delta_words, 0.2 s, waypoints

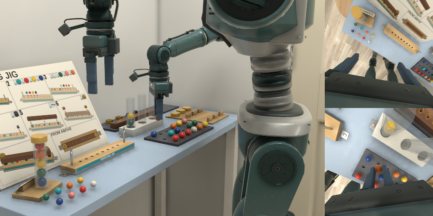R -12 355 1412, 0 100 -1, -21 1 98, 20. L -150 181 1029, 0 100 0, 20 0 98, 110. Base. Camera 431, 0 23 97, 100 0 0

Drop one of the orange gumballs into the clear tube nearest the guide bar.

R left 25 up 49 away 6 tipaway 0 close 3 L right 0 B500500500
